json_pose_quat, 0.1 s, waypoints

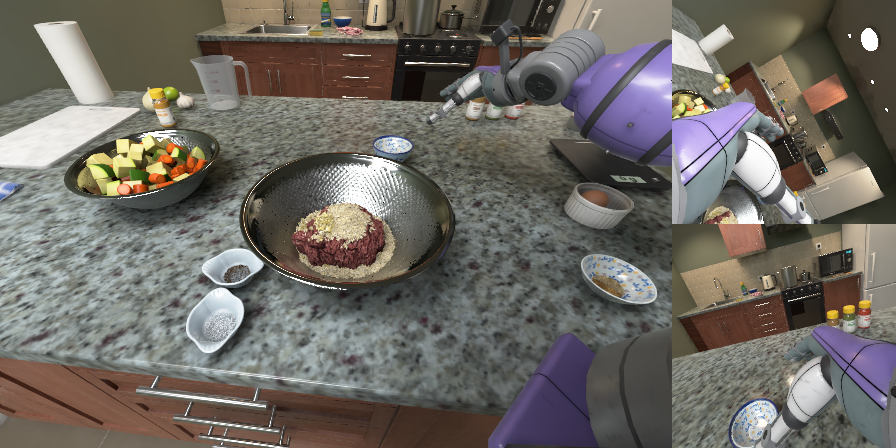R 490 -588 153, 71 23 -67, 39 -91 10, 96, tips 15 -14 122, 21 106 124, 4 115 124, -14 121 117. L 427 40 418, -12 -99 9, -99 13 9, 96, tips 15 12 123, 21 -106 124, 4 -106 125, -13 -107 122. Camera 166 -53 361, 58 -47 -67, -63 -78 0
{"right": {"position": [0.490, -0.588, 0.153], "rotation": [0.037, -0.890, -0.205, -0.405], "gripper": 0.096, "thumb": [0.015, -0.014, 0.122], "index": [0.021, 0.106, 0.124], "middle": [0.004, 0.115, 0.124], "ring": [-0.014, 0.121, 0.117]}, "left": {"position": [0.427, 0.040, 0.418], "rotation": [0.573, 0.470, -0.486, 0.464], "gripper": 0.096, "thumb": [0.015, 0.012, 0.123], "index": [0.021, -0.106, 0.124], "middle": [0.004, -0.106, 0.125], "ring": [-0.013, -0.107, 0.122]}}

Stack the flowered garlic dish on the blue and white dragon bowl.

{"done": true}
